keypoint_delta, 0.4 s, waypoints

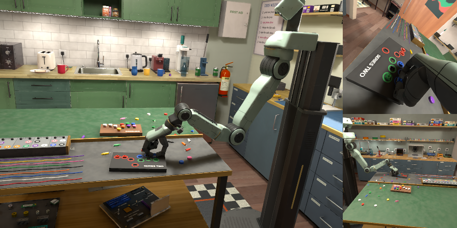R -40 610 1170, 0 100 0, -100 0 0, 4, tips 22 39 129, 24 69 131, 8 54 75, -13 52 67. Base. Camera 630, 2 31 95, 100 -7 0

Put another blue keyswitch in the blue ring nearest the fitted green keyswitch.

R500501500505500500496500500t500499500i500502500m500500501r500500500
